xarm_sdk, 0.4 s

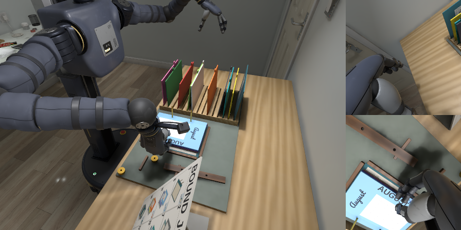R 475 -298 86, 4 85 -53, -2 -53 -85, 6, tips 15 36 124, 25 57 125, 6 58 125, -10 40 63, -21 37 59. L 513 325 249, 0 0 -100, -100 0 0, 96, tips 15 12 123, 21 -106 124, 4 -106 125, -12 -107 122, -28 -104 102. Base. Camera 634 -723 578, -23 72 -65, 96 29 -2
right.set_servo_cartesian([474.9, -297.5, 85.6, -122.1, -0.3, -2.8])
right.set_gripper_position(57)
right.move_thumb(15.3, 36.3, 123.9)
right.move_index(24.7, 57.5, 125.0)
right.move_middle(6.3, 57.9, 125.0)
right.move_ring(-9.8, 40.0, 62.6)
right.move_little(-20.8, 36.6, 58.8)
left.set_servo_cartesian([513.5, 325.1, 249.2, 180.0, 0.0, -90.0])
left.set_gripper_position(850)
left.move_thumb(15.1, 12.0, 123.1)
left.move_index(21.1, -105.7, 124.2)
left.move_middle(4.0, -106.2, 125.3)
left.move_ring(-12.5, -106.9, 121.5)
left.move_little(-28.1, -104.4, 102.2)
base.move(0.0, 0.0, 0.0)

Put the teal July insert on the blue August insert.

right.set_servo_cartesian([475.1, -296.2, 90.3, -122.4, -0.4, -2.3])
right.set_gripper_position(58)
right.move_thumb(15.4, 36.8, 123.9)
right.move_index(24.5, 57.8, 125.0)
right.move_middle(6.3, 58.2, 125.0)
right.move_ring(-9.7, 40.3, 65.6)
right.move_little(-21.0, 38.5, 59.7)
left.set_servo_cartesian([513.7, 325.0, 249.1, 180.0, 0.0, -90.0])
